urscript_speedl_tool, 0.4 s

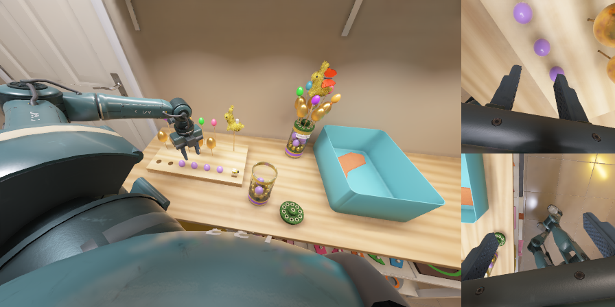R 530 118 -5, 0 100 -1, 15 -1 -99, 110. L -165 468 450, 0 100 0, 81 0 59, 43. Base. Head 37 46. Camera 602, 0 72 70, 100 0 0

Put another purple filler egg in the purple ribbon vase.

speedl(in_tool([0.000, 0.000, 0.000, 0.00, 0.00, 0.00]), a=5) # right
rq_move(0) # right
speedl(in_tool([0.133, -0.078, 0.089, -0.01, 0.01, -0.03]), a=5) # left
rq_move(155) # left
set_base([0.000, 0.000, 0.000])
set_head([0.00, 0.00])
